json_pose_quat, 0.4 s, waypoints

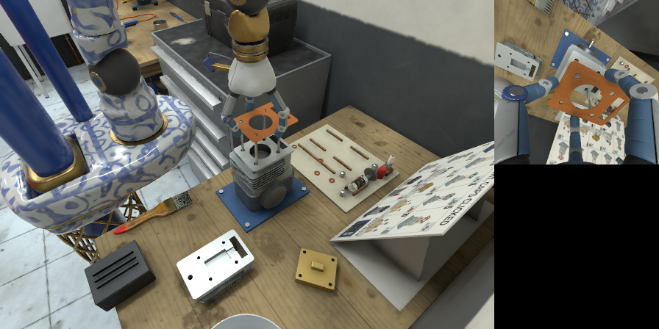R 243 -307 265, 1 1 -100, 100 -2 1, 87, tips 0 -40 146, 51 25 148, -52 26 147. Base. Camera -11 -678 622, 36 58 -73, 82 -57 -4
{"arm": {"position": [0.243, -0.307, 0.265], "rotation": [0.002, 0.713, 0.701, 0.008], "gripper": 0.087, "thumb": [0.000, -0.040, 0.146], "index": [0.051, 0.025, 0.148], "middle": [-0.052, 0.026, 0.147]}, "base": [0.000, 0.000, 0.000]}

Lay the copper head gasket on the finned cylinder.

{"arm": {"position": [0.243, -0.306, 0.259], "gripper": 0.072, "thumb": [0.000, -0.039, 0.146], "index": [0.034, 0.021, 0.147], "middle": [-0.035, 0.022, 0.147]}}
